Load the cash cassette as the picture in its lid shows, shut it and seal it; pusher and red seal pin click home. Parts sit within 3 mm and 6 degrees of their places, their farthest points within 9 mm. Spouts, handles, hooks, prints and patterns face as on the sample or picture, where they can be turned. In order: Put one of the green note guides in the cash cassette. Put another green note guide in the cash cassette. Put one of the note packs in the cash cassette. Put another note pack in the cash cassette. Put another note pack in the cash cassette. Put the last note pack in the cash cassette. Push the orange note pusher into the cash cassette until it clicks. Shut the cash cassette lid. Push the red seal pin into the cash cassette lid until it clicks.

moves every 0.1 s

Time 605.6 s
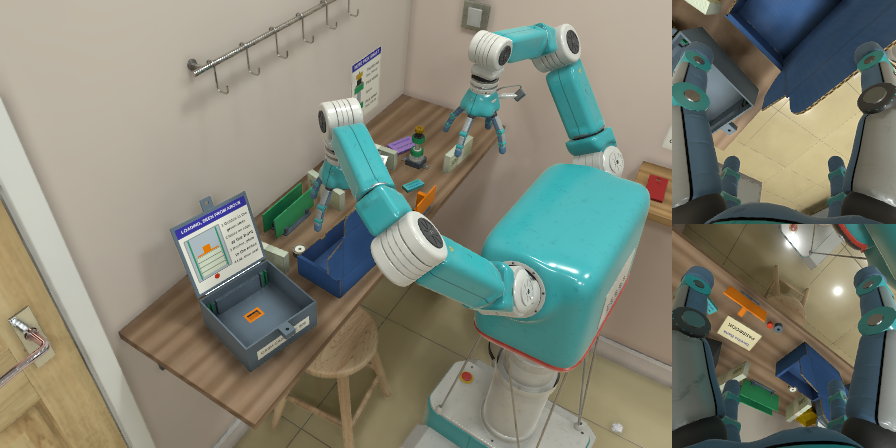C541 R580678531500600500439500421126t500427623i572500623m500572623r428500623e632644577 L503686479499600500562500578126t500573623i573500623m500427623r427500623e530654414

R501499499 L501499500
R501497499 L501497500
R501494499e493502505 L501493499e494501499
R501489499e488502508 L501488499e491500498
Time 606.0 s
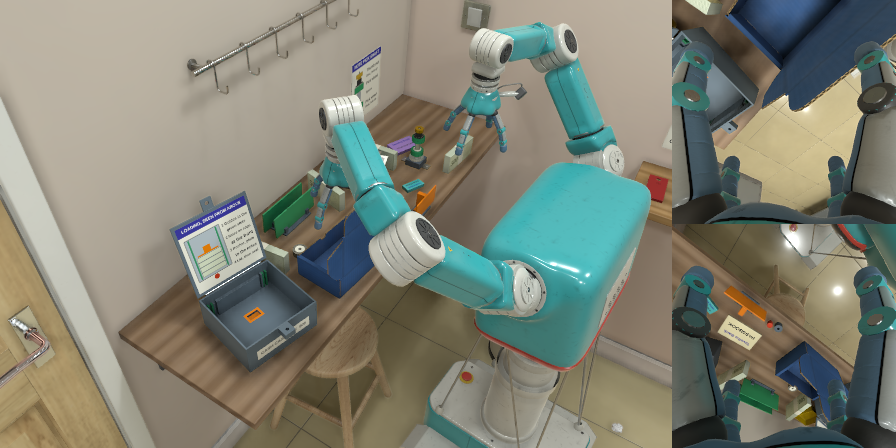C541 R581676531500600500439500421126t500427623i572500623m500572623r428500623e631644578 L503684479499600500562500578126t500573623i573500623m500427623r427500623e529654414

R501484499e489497507 L500484499e492495499
R501480499e490492504 L501480499e493490500
R501476499e491489502 L502475499500500501500e494487500
R501473500e492488501 L501472499e495485502
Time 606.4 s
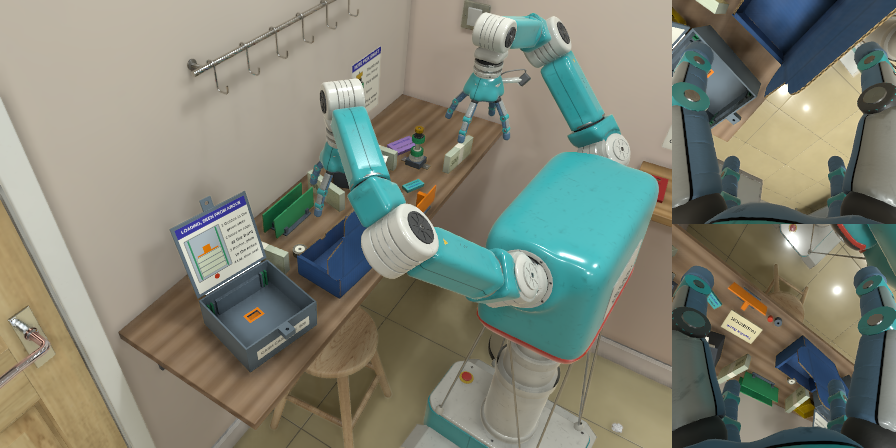C541 R581667530500600500439500421126t500427623i572500623m500572623r428500623e626641580 L503674478499600500562501578126t500573623i573500623m500427623r427500623e526650414

R501474500e494487500 L500474499e496484502
R501478499e495486500 L500478500e497484501
R501478499e496485499 L501477499e497484501
R500478500e497485500 L501478499e498484501
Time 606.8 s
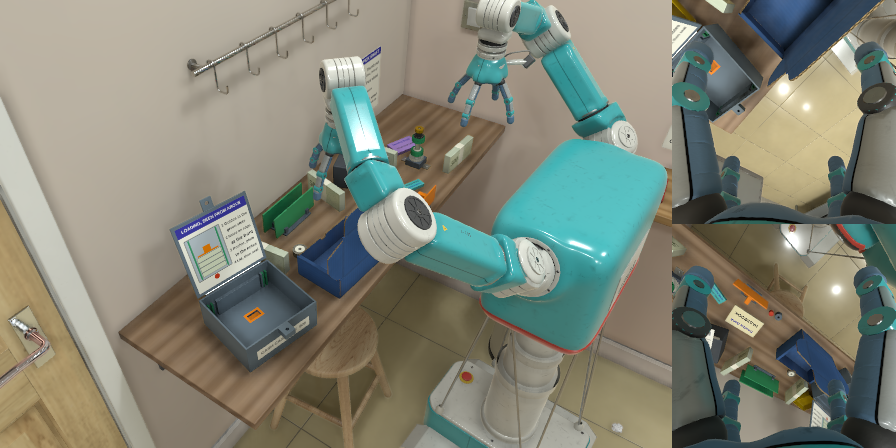C541 R581656530500600500438500421126t500427623i572500623m500572623r428500623e624634580 L503664478499600500562501578126t500573623i573500623m500427623r427500623e524643415

R501480500e497485500 L501481500e498484500
R501480499e496485500 L500480500e498484501
R500480499e497485500 L500479499e498484501
R500479500e497485500 L501478499e498484501
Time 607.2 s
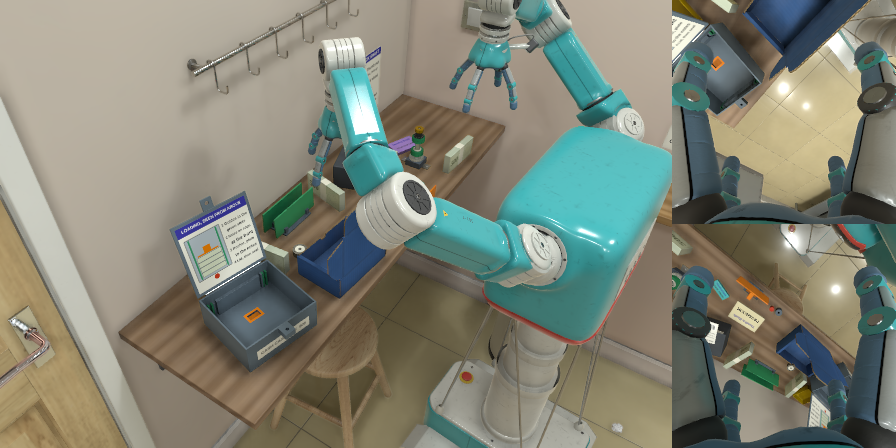C541 R580648530500600500439500421126t500427623i572500623m500572623r428500623e623628579 L503656478499600500562501578126t500573623i573500623m500427623r427500623e523635416

R501479500e497485500 L501479500e498484501
R501480499e497485500 L501480500e497484501
R501480499e497484500 L501480500e497484501
R500478500e497484500 L500479500e497483501
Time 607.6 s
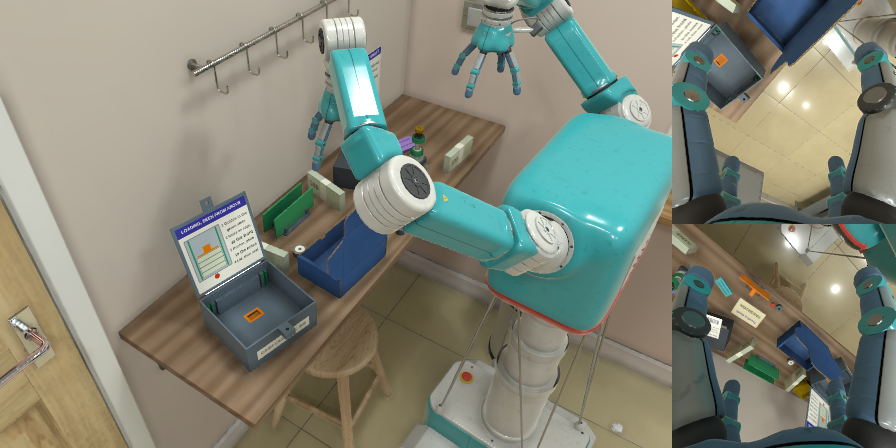C541 R581639530500600500439500421126t500427623i572500623m500572623r428500623e621621579 L503647479499600500562501578126t500573623i573500623m500427623r427500623e522628416

R500478500e497483500 L500478500e498483501
R501478500e499481499 L501477499e498483502
R501480499e500482500 L501479499e498484501
R501480499e500482500 L501480499e498484501
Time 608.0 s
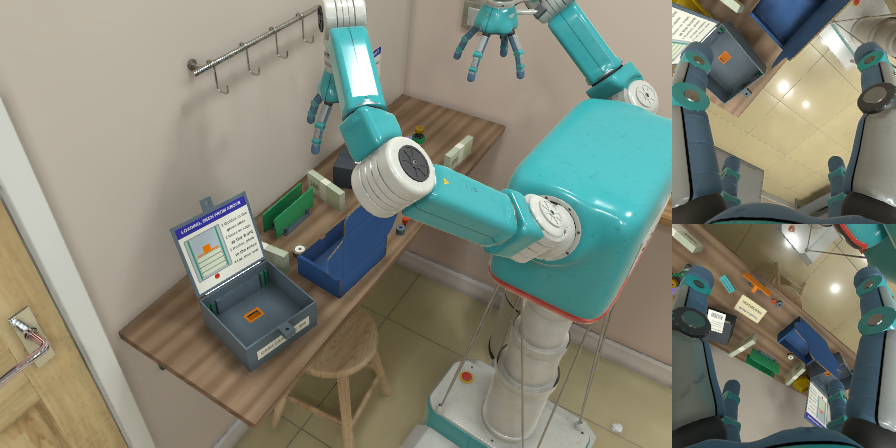C541 R580630531500600500438500421126t500427623i572500623m500572623r428500623e621613579 L503638479499600500562500578126t500573623i573500623m500427623r427500623e521621417

R500480499e500481500 L500480500e499482501
R500478500e500480499 L500478500e500480501
R501478500e500480500 L501479500e500480500
R501480500e500481501 L501481499e500481499
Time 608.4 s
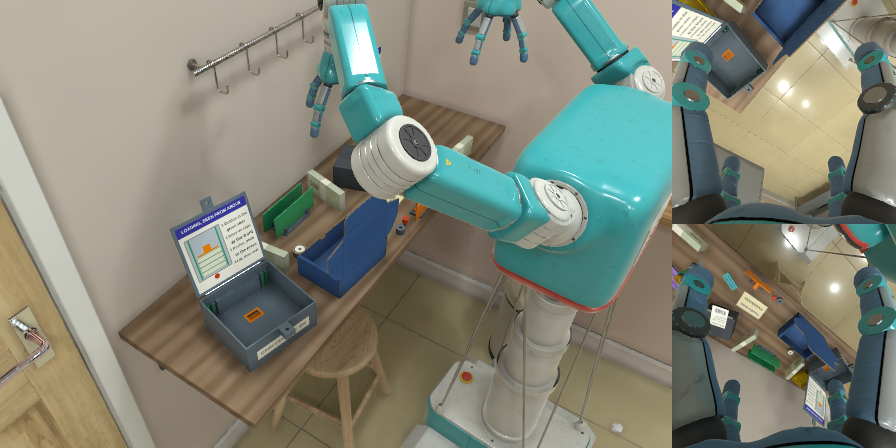C541 R580621531500600500439500421126t500427623i572500623m500572623r428500623e621604579 L503629479499600500562500578126t500573623i573500623m500427623r427500623e521612417

R501484499e500482502 L501484499e500482498
R501489499e500486502 L501488499e500486498
R501493500e500493501 L500493500e500493499
R500497500e500498500
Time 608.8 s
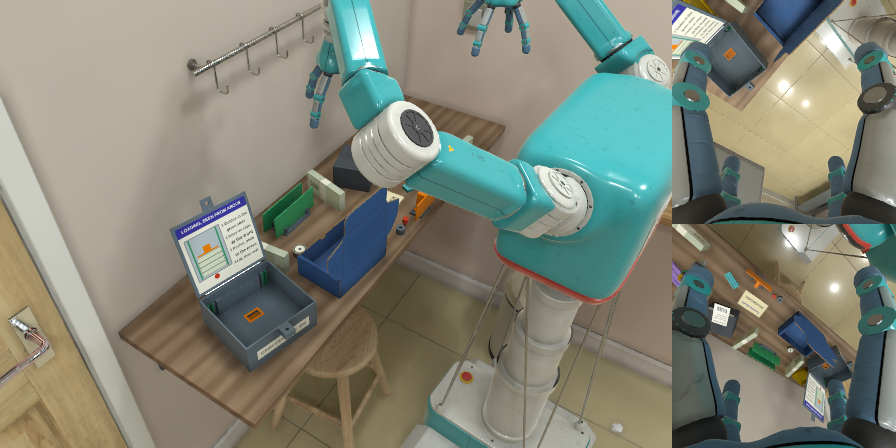C541 R580618531500600500439500421126t500427623i572500623m500572623r428500623e621598580 L502626479499600500562500578126t500573623i573500623m500427623r427500623e521606417

hold
R501498499 L501498499
hold
hold
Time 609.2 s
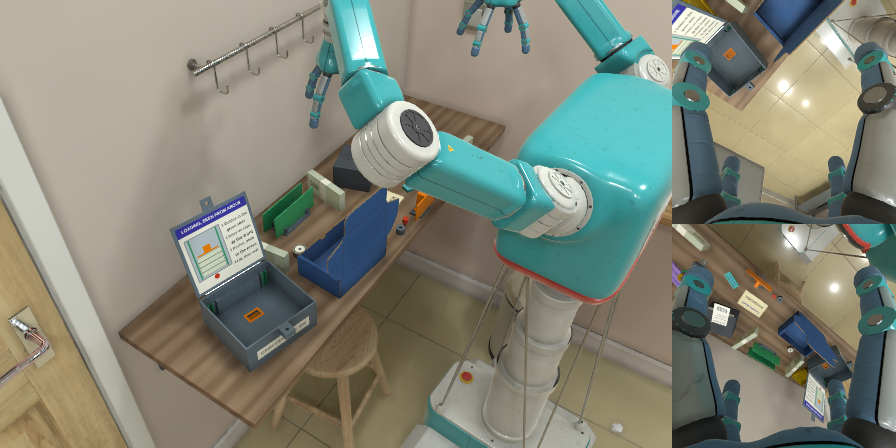C541 R580618531500600500439500421126t500427623i572500623m500572623r428500623e621598580 L502626479499600500562500578126t500573623i573500623m500427623r427500623e521606417

hold
B500500499
B500500497
B501500494
B501500491
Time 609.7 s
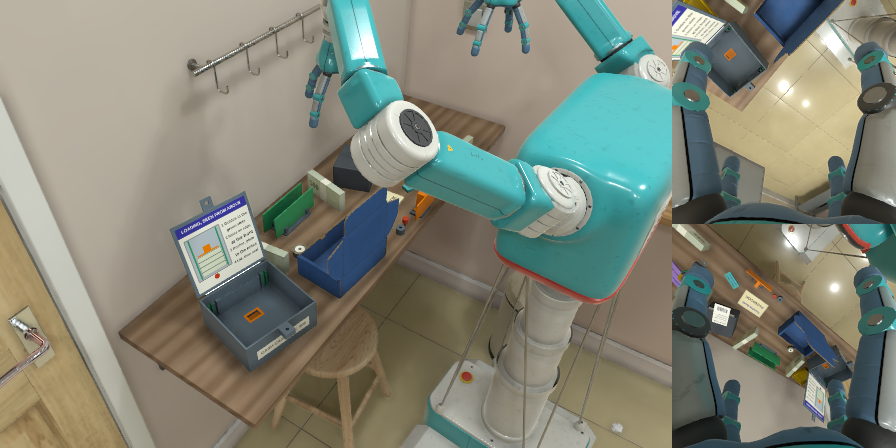C541 R580618531500600500438500421126t500427623i572500623m500572623r428500623e621598580 L502626479499600500563500578126t500573623i573500623m500427623r427500623e521606417

B501500490
B501499489
B502499488
B502498487
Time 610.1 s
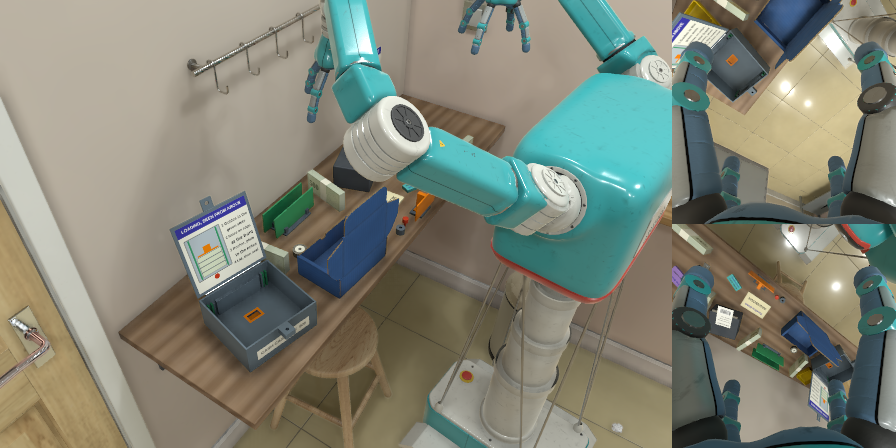C541 R581618533500600500436500423126t500427623i572500623m500572623r428500623e623598580 L502626483499600500565500576126t500573623i573500623m500427623r427500623e518606421

B502498486
B502497486
B502497486
B502496485
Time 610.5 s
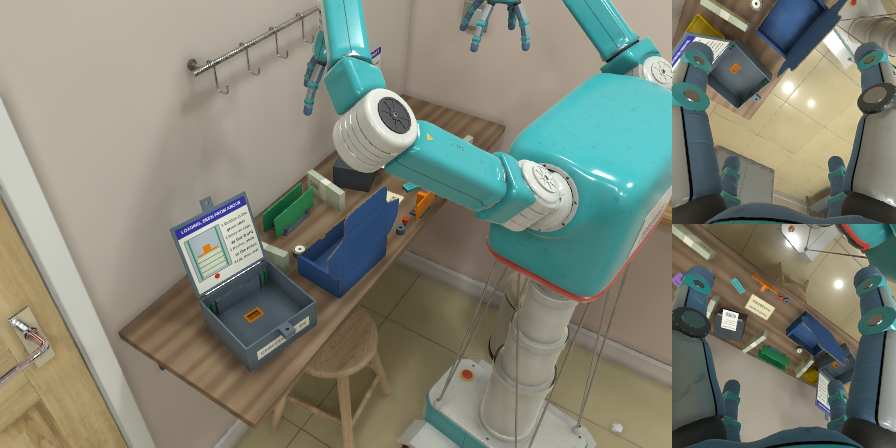C541 R582618535500600500433500426126t500427623i572500623m500572623r428500623e626598581 L500626489499600500568500573126t500573623i573500623m500427623r427500623e514606426

B502495484
B502495483
B503494483
B503493483
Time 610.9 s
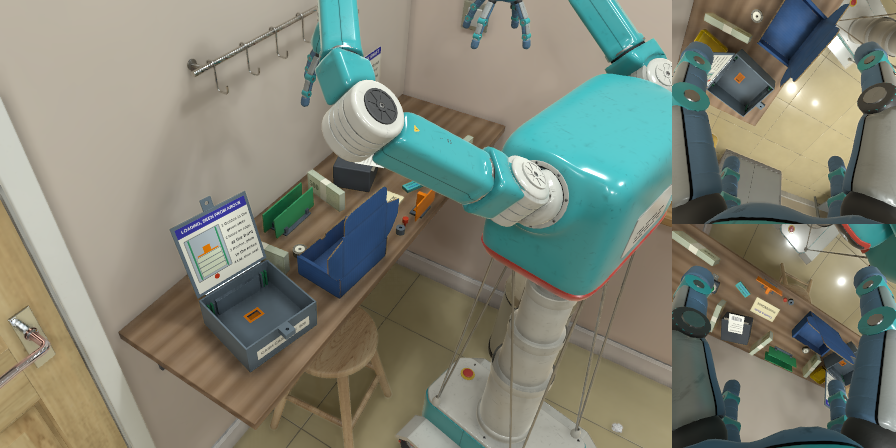C541 R584618538500600500429500430126t500427623i572500623m500572623r428500623e630598581 L500626497499600500572500569126t500573623i573500623m500427623r427500623e510606433

B503492485
B503492483
B503491483
B503490484
